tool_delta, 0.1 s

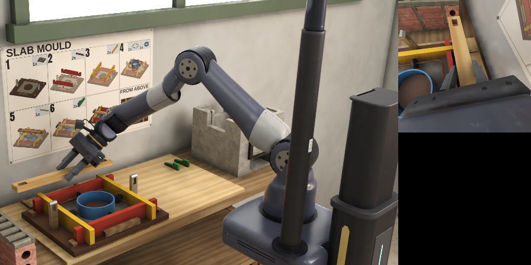R -375 762 1630, -66 67 -35, -66 -29 69, 38. Base. Camera 879, 2 35 94, 100 -4 0

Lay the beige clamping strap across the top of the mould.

R519462474502500500462 B500500500
